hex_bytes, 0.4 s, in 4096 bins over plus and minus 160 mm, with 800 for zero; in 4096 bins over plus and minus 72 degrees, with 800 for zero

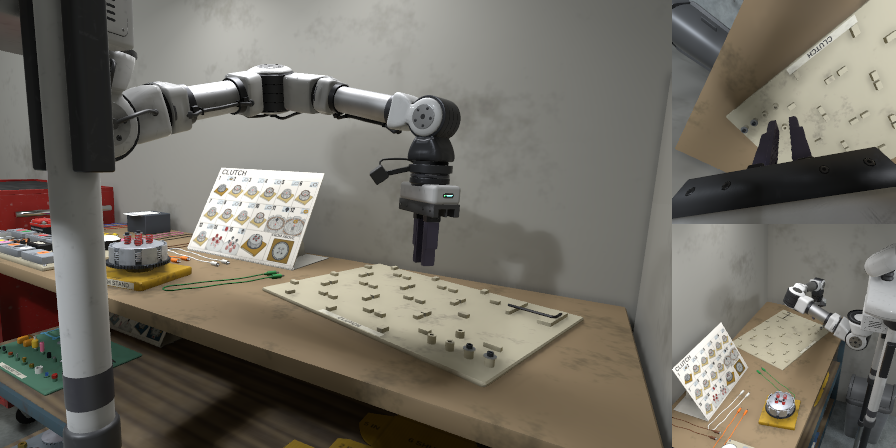R 151 150 687, 0 100 0, -33 0 95, 16. Base. Camera 299, 1 14 99, 100 -4 0

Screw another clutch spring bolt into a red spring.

6844B99C07FC800641DB0800800800
